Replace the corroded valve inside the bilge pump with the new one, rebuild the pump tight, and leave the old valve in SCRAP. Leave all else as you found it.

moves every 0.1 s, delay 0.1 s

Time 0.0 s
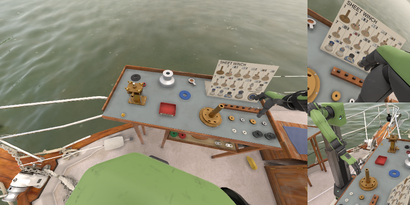C557 R642616322500600500535500594096t515488623i521606624m504606625r487607622e615515254

hold
R500497500
R500490500e500491500
R500483500e500483501
R499482500e500481501
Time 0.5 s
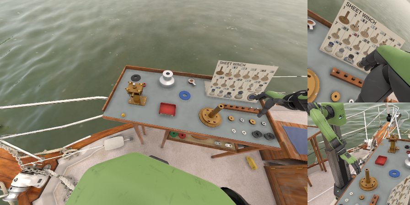C557 R642616322500600500535500594096t515488623i521606624m504606625r487607622e615516254

R498488499e500487500
hold
hold
hold
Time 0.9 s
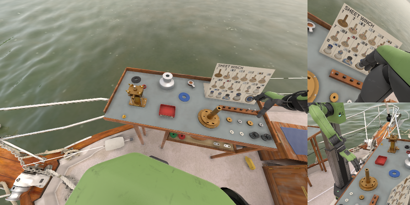C557 R642616322500600500535500594096t515488623i521606624m504606625r487607622e615515254

hold
R500499501
R499498498501500500500
R496498491504501499500
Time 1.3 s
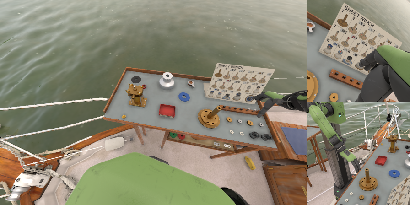C557 R642616322500600500535500594096t515488623i521606624m504606625r487607622e615515254

R494497483508502498500
R491496476511502498500
R490495472514503497500
R488496472515505496500
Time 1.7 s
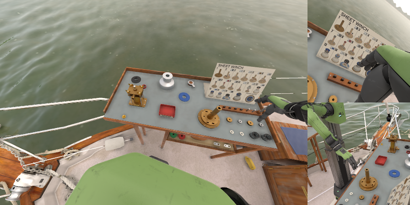C557 R639615315503599513537487592096t515488623i521606624m504606625r487607622e619516241

R487499475515505496500
R488500481513505497500
R489502486511506497500
R490503490509506497500
